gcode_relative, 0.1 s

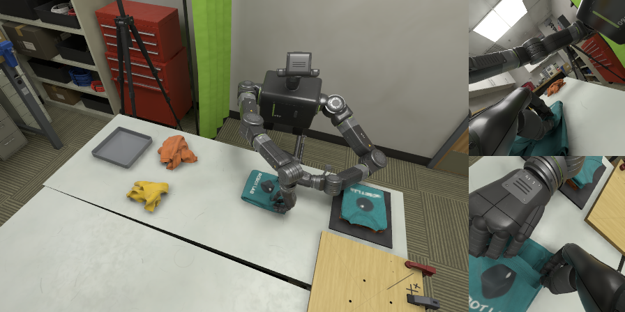R 625 36 52, -8 -57 -82, 11 81 -58, 0, tips 15 38 125, 21 54 126, 3 54 126, -13 52 122, -29 54 110. L 490 48 50, -9 -66 -74, 9 74 -67, 0, tips 14 -40 124, 21 -53 126, 4 -55 126, -13 -52 122, -29 -54 110. Base. Camera 1304 6 1026, -66 -16 -73, -25 97 2

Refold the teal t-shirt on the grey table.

T1 G91 G1 X-0.5 Y0.5 Z0.6 A0.2 B0.1 C0.0 S26.9
T1 M100 (thumb) 0.0 -1.8 -0.7
T1 M100 (index) -0.5 2.2 0.4
T1 M100 (middle) 0.8 1.0 -0.4
T1 M100 (ring) -0.2 -1.7 -1.5
T1 M100 (little) 0.8 2.5 -0.4
T2 G91 G1 X0.0 Y0.0 Z0.0 A0.0 B0.0 C0.0 S26.9
T2 M100 (thumb) 1.0 2.2 0.4
T2 M100 (index) -0.4 -1.6 0.1
T2 M100 (middle) 0.3 -3.2 -1.3
T2 M100 (ring) 1.0 0.5 0.2
T2 M100 (little) 0.8 2.6 -1.4
